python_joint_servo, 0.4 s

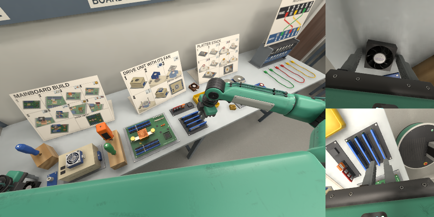R joints 58 58 -76 120 68 -86 -33, 467 -269 1002, 1 0 -100, -100 -5 -1, 18. L joints 72 100 -124 105 -105 40 -87, 251 622 868, -1 1 -100, 99 -16 -1, 78. Torso joints 800. Base. Camera 125 -8 1582, 58 -8 -81, -13 -99 0
right.servo_j([1.005, 1.019, -1.329, 2.095, 1.187, -1.495, -0.568])
right.gripper.move(0.018)
left.servo_j([1.260, 1.737, -2.166, 1.840, -1.839, 0.705, -1.515])
left.gripper.move(0.078)
torso.move(0.800)
base.move(0.000, 0.000, 0.000)

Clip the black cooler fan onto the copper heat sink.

left.servo_j([1.259, 1.737, -2.164, 1.843, -1.848, 0.707, -1.506])
left.gripper.move(0.049)
